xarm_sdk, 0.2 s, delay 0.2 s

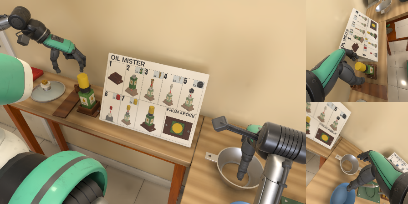R 352 -510 245, 0 0 -100, 100 0 0, 96, tips 15 -12 123, 21 106 124, 4 106 125, -13 107 122, -28 104 102. L 449 147 253, 1 1 -100, -63 78 0, 68, tips 14 -5 124, 24 -88 125, 6 -88 125, -10 -41 65, -21 -38 58. Base. Camera -27 -414 705, 67 30 -68, 43 -90 3
right.set_servo_cartesian([352.5, -510.2, 245.2, -180.0, -0.1, 90.0])
right.set_gripper_position(850)
right.move_thumb(14.9, -12.0, 123.1)
right.move_index(21.1, 105.6, 124.2)
right.move_middle(3.9, 106.3, 125.3)
right.move_ring(-12.6, 106.7, 121.6)
right.move_little(-28.2, 104.3, 102.2)
left.set_servo_cartesian([448.6, 147.0, 252.9, -179.9, 1.0, -141.1])
left.set_gripper_position(602)
left.move_thumb(14.5, -5.1, 124.2)
left.move_index(23.7, -88.1, 125.4)
left.move_middle(6.0, -88.2, 125.0)
left.move_ring(-9.8, -40.8, 65.0)
left.move_little(-21.1, -38.5, 58.1)
base.move(0.0, 0.0, 0.0)

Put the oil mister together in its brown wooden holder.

right.set_servo_cartesian([352.5, -510.2, 245.5, -180.0, 0.0, 90.0])
left.set_servo_cartesian([414.9, 156.0, 256.9, -180.2, 0.7, -141.2])
left.set_gripper_position(599)
left.move_thumb(14.5, -5.2, 124.2)
left.move_index(23.6, -88.3, 125.4)
left.move_ring(-9.8, -39.8, 65.9)
left.move_little(-21.2, -39.5, 59.6)
